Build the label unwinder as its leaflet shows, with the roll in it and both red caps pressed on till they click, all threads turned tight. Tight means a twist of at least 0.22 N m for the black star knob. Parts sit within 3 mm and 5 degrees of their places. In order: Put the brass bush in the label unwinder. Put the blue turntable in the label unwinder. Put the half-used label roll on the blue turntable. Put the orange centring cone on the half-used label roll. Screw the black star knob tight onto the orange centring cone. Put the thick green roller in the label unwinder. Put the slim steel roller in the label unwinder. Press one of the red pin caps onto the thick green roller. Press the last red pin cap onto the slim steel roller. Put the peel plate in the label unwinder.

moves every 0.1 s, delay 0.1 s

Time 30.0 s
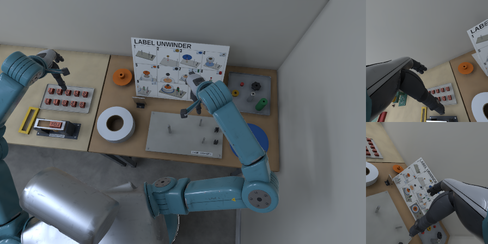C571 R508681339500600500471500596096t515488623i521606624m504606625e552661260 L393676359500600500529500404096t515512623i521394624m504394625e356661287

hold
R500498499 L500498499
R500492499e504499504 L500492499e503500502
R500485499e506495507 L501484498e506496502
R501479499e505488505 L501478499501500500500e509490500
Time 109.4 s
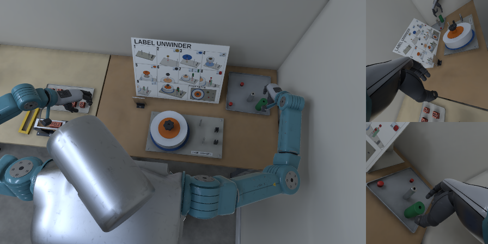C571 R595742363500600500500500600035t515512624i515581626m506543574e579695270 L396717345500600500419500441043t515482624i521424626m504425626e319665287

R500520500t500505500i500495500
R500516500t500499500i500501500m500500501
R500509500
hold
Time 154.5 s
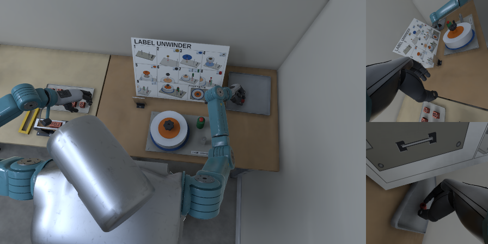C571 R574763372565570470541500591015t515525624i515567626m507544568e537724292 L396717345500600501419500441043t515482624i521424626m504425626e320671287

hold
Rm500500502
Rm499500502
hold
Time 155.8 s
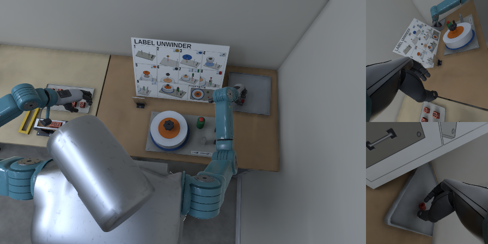C571 R574762372545587480541499591016t515525624i515569626m507543574e541725286 L396717345500600501419500441043t515482624i521424626m504425626e320671287

R503499499507500517500
R503499499508500517500
R504499498508500517500
R504499498508500517500
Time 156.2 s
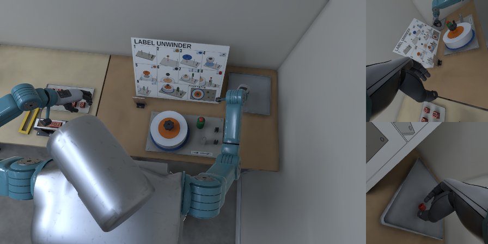C571 R574762372525596489541500591016t515525624i515569626m507543574e544725284 L396717345500600501419500441043t515482624i521424626m504425626e320671287

R504499498507500517500
R503500498507500518500
R503500498508500518500
R504500498508500517500
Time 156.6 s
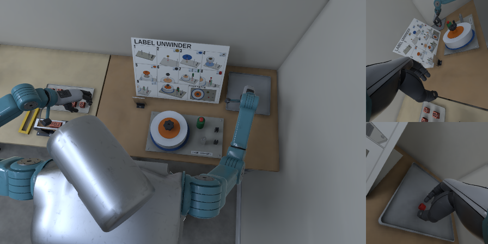C571 R575762372500600500541500591016t515525624i515569626m507543574e546725281 L396717345500600501419500441043t515482624i521424626m504425626e320671287

R504500498507500517500
R503501499507500517500
R503501499508500517500
R503502498508500517500
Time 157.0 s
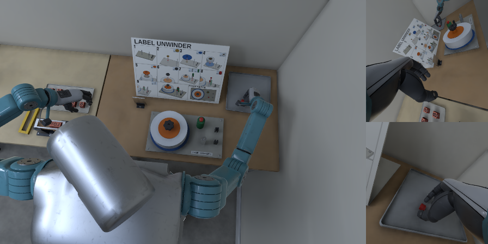C571 R575762371475596511541500591016t515525624i515569626m507543574e548725279 L396717345500600501419500441043t515482624i521424626m504425626e320671287

R503502498508500517500
R503503499507500517500
R503504499507500517500
R503503499506500514500
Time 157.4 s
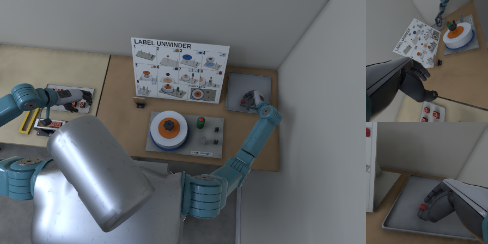C571 R576762371449583523541500591016t515525624i515569626m507543574e550723280 L396717345500600501419500441043t515482624i521424626m504425626e320671287

R502502499505501511500
R501501499503501507500
R500501500502500504500
hold
